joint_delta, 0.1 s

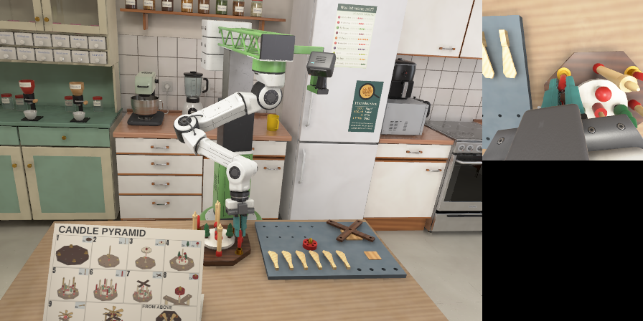R joints 91 71 -117 124 48 -69 46, 722 -216 109, 26 -1 -97, -5 -100 0, 13. Torso joints 529. Base. Camera 1811 -602 834, -88 30 -36, 30 95 6

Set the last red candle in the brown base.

R498493487491482509504488 T501 B500500500
